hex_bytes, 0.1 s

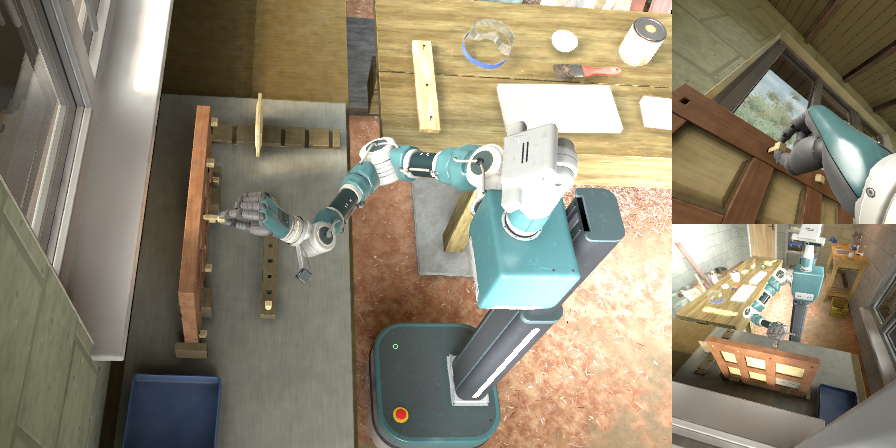R -103 1307 750, -100 0 -1, 0 -100 1, 1, tips 15 36 124, 17 60 125, 6 44 68, -10 40 62, -19 36 59. Base. Camera 1615, 8 86 50, 100 -10 0

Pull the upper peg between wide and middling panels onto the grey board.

8007C27788AD802805FFF800800800800800800800800800800800800800800800800800800
